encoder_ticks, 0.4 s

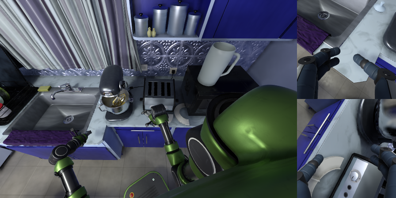R joints 10 -9 119 1 -108 -25, 485 -250 1026, 65 18 -74, 71 19 67, 94, tips 0 -56 146, 12 55 147, -12 55 146. L joints 10 -2 105 50 -73 61, 600 210 1035, 71 0 -71, -1 -100 0, 26, tips 0 22 146, 12 -21 147, -12 -21 147. Torso joints 791. Base. Head -30 50. Camera 100 -39 1793, 56 -32 -77, -50 -87 0
2163,1947,3403,2062,819,1766,94,0,-56,146,12,55,147,-12,55,146,2156,2023,3238,2612,1222,2737,26,0,22,146,12,-21,147,-12,-21,147,791,0,0,2048,1706,2616

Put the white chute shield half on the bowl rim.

2108,1903,3429,1759,849,1546,94,0,-57,145,12,56,147,-12,56,146,2156,2023,3238,2612,1222,2737,26,0,22,146,12,-21,146,-12,-22,146,791,0,0,2048,1706,2616
